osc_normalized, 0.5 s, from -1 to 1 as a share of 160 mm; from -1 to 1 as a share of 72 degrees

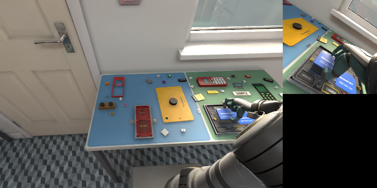R 326 -222 837, 2 29 -96, 100 -4 1, 31, tips 13 10 92, 13 69 92, 6 38 53. Base. Head -3 48. Camera 18 154 1326, 67 -4 -74, -5 -100 0

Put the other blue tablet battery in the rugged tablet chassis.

[-0.019, -0.002, -0.048, 0.004, -0.001, 0.010, 0.61, 0.000, 0.000, 0.000, 0.000, 0.000, 0.000, 0.000, 0.000, 0.000, 0.000, 0.000, 0.000, 0.000, 0.000]
